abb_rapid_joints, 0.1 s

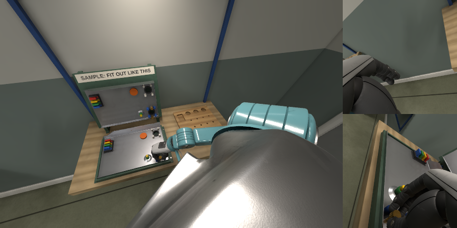R joints -18 50 -22 134 19 -52 22, 285 -213 57, 2 3 -100, 88 47 3, 7, tips 14 35 124, 23 57 125, 7 57 125. L joints 11 65 -5 144 49 -88 49, 362 301 255, 0 0 -100, -100 0 0, 96, tips 15 12 123, 21 -106 124, 4 -106 125. Torso joints 435. Base. Head -50 46. Camera 84 -63 633, 45 -53 -72, -76 -65 0
T_ROB_R: MoveAbsJ [-18.2,50.4,-22.3,134.1,19.2,-52.3,22.3], vmax, fine, tool0;
T_ROB_R: g_MoveTo 6.9;
T_ROB_R: Set_thumb [14.2,35.2,124.1];
T_ROB_R: Set_index [23.5,56.8,125.3];
T_ROB_R: Set_middle [6.7,57.5,125.0];
T_ROB_L: MoveAbsJ [10.7,65.3,-5.0,143.9,48.7,-88.3,49.1], vmax, fine, tool0;
T_ROB_L: g_MoveTo 96.0;
T_ROB_L: Set_thumb [15.2,12.0,123.1];
T_ROB_L: Set_index [21.2,-105.7,124.2];
T_ROB_L: Set_middle [4.1,-106.2,125.3];
Set_torso [435.4];
Set_base [0.0,0.0,0.0];
Set_head [-49.8,46.0];

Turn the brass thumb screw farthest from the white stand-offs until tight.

T_ROB_R: MoveAbsJ [-23.2,30.1,-19.2,136.9,-4.6,-68.9,38.2], vmax, fine, tool0;
T_ROB_R: g_MoveTo 0.0;
T_ROB_R: Set_thumb [17.2,52.8,118.0];
T_ROB_R: Set_index [21.8,49.3,122.5];
T_ROB_R: Set_middle [6.2,49.6,121.3];
T_ROB_L: MoveAbsJ [10.9,65.2,-5.2,143.8,48.7,-88.4,49.0], vmax, fine, tool0;
Set_base [0.2,0.1,0.0];
